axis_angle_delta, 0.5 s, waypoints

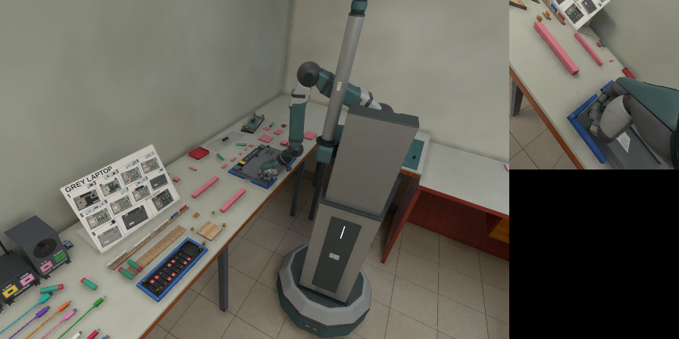R -35 427 834, -4 3 -100, -14 99 4, 0, tips 17 40 104, 20 52 105, 6 44 74. Base. Camera -1148 66 1737, 76 29 -58, 40 -92 5

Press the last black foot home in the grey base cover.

position: 0.0 0.0 -0.6; rotation: -0.93 -0.26 0.24 0.9; thumb: 0.1 -0.4 0.2; index: -0.1 0.5 0.2; middle: 0.0 0.0 -0.2
base: 0.0 0.0 0.0
